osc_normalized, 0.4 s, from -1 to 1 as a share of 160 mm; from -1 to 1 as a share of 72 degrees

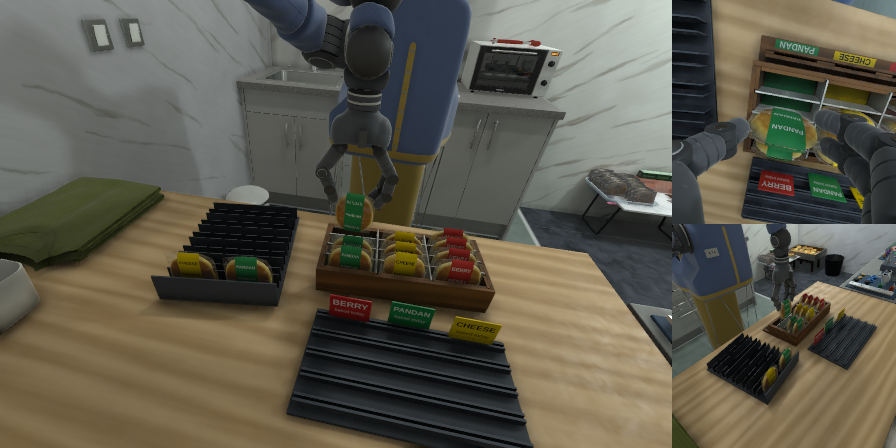R 610 34 182, 0 0 -100, -30 95 0, 68, tips 0 -46 176, 15 40 177, -15 48 178. Base. Camera 1167 160 503, -79 -23 -57, -31 95 5

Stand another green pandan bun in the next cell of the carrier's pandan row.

[-0.011, 0.021, -0.103, 0.000, 0.005, -0.001, 0.31, 0.000, 0.000, 0.000, 0.000, 0.000, 0.000, 0.000, 0.000, 0.000, 0.000, 0.000, 0.000]
